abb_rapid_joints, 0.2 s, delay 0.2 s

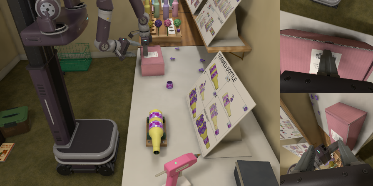R joints -17 38 66 90 -19 -79 -80, 424 -3 186, 72 56 -41, -47 -4 -88, 60. L joints -7 50 44 63 2 22 10, 473 133 93, 0 -2 -100, -8 100 -2, 0. Torso joints 833. Base. Camera 554 -1280 777, -8 81 -57, 100 6 -5
T_ROB_R: MoveAbsJ [-17.0,37.8,66.3,90.1,-19.1,-79.2,-80.3], vmax, fine, tool0;
T_ROB_R: g_MoveTo 60.0;
T_ROB_L: MoveAbsJ [-7.3,49.7,44.1,63.4,2.4,22.4,9.6], vmax, fine, tool0;
T_ROB_L: g_MoveTo 0.0;
Set_torso [832.6];
Set_base [0.0,0.0,0.0];

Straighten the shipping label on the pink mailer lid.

T_ROB_R: MoveAbsJ [-17.1,37.7,66.3,90.2,-19.0,-79.3,-80.3], vmax, fine, tool0;
T_ROB_R: g_MoveTo 60.5;
T_ROB_L: MoveAbsJ [-3.7,38.1,45.6,71.8,1.9,24.2,6.5], vmax, fine, tool0;
T_ROB_L: g_MoveTo 40.0;
Set_base [0.0,0.1,0.0];
